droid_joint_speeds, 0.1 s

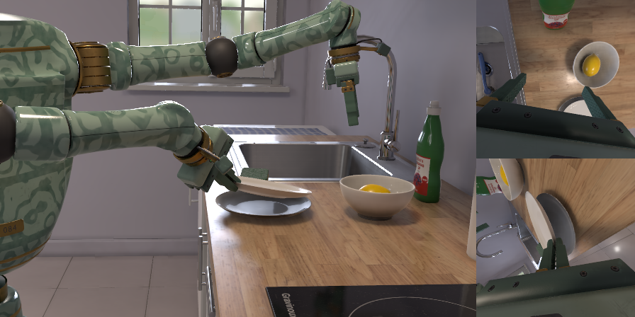R joints 86 -15 -89 67 -104 44 -113, 430 310 79, 1 78 -62, -1 -62 -78, 4. L joints 105 69 -77 59 119 -120 57, 506 630 186, 18 10 -98, 47 -88 -1, 110. Torso joints 310. Camera 1142 -533 367, -62 75 -21, 77 64 2

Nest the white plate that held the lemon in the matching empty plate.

[0.01, -0.06, -0.01, -0.05, -0.01, -0.01, 0.03, 1.00, 0.00, 0.00, 0.00, -0.01, 0.00, 0.01, -0.01, 0.00, 0.000]
